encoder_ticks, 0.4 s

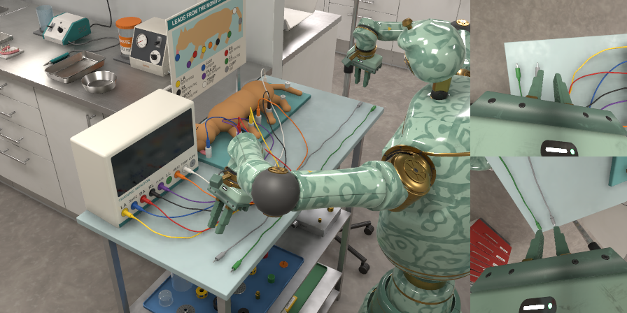R joints 131 77 -117 115 -134 118 -87, 420 -436 130, 6 -22 -97, 99 -11 9, 22. L joints 130 59 -132 118 -140 108 -86, 454 400 86, 13 48 -87, 95 -31 -2, 21. Torso joints 312. Base. Camera -141 1184 1003, 46 -67 -58, -83 -55 -2
3538,2922,715,3362,522,3396,1061,22,3529,2714,542,3389,455,3276,1065,21,312,0,0,2048

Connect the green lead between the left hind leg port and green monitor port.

3520,2972,606,3431,306,3444,989,22,3529,2795,535,3454,432,3376,1184,21,310,0,0,2048
